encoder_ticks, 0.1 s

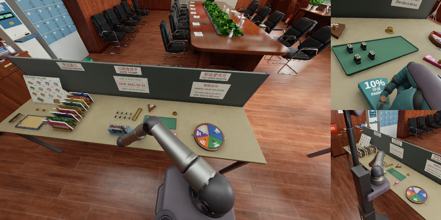R joints -49 92 34 58 86 -77 -7, 436 450 848, 36 13 -92, 58 -80 11, 1, tips 15 35 124, 16 57 125, 7 45 63, -10 42 56, -22 42 51. Torso joints 877. Base. Head 8 51. Camera 18 168 1757, 62 8 -78, 14 -99 0
1494,3099,2429,2709,3030,1167,1974,1,15,35,124,16,57,125,7,45,63,-10,42,56,-22,42,51,877,0,0,2048,2138,2628

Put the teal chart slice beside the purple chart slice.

1543,3018,2423,2841,3011,1181,1998,0,16,47,120,18,45,121,7,44,64,-11,42,57,-21,42,51,877,0,0,2048,2137,2628
